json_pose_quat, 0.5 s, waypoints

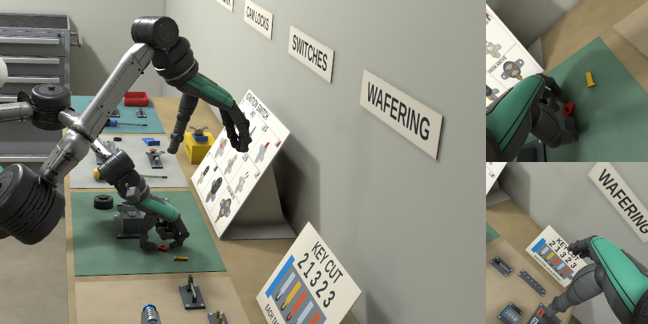R 456 -434 360, 0 0 -100, 100 0 0, 96, tips 15 -12 123, 21 106 124, 4 106 125, -13 107 122, -28 104 102. L 527 -75 -1, 0 0 -100, -99 14 -1, 17, tips 17 -24 107, 17 -69 108, 6 -43 74, -10 -40 66, -21 -39 59. Base. Camera -86 -1634 762, 43 85 -31, 90 -44 7
{"right": {"position": [0.456, -0.434, 0.360], "rotation": [0.000, -0.707, -0.707, 0.000], "gripper": 0.096, "thumb": [0.015, -0.012, 0.123], "index": [0.021, 0.106, 0.124], "middle": [0.004, 0.106, 0.125], "ring": [-0.013, 0.107, 0.122], "little": [-0.028, 0.104, 0.102]}, "left": {"position": [0.527, -0.075, -0.001], "rotation": [0.001, -0.655, 0.755, -0.002], "gripper": 0.017, "thumb": [0.017, -0.024, 0.107], "index": [0.017, -0.069, 0.108], "middle": [0.006, -0.043, 0.074], "ring": [-0.010, -0.040, 0.066], "little": [-0.021, -0.039, 0.059]}, "base": [0.000, 0.000, 0.000]}

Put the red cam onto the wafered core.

{"left": {"position": [0.527, -0.075, -0.008], "gripper": 0.007, "thumb": [0.017, -0.030, 0.107], "index": [0.018, -0.059, 0.108]}}
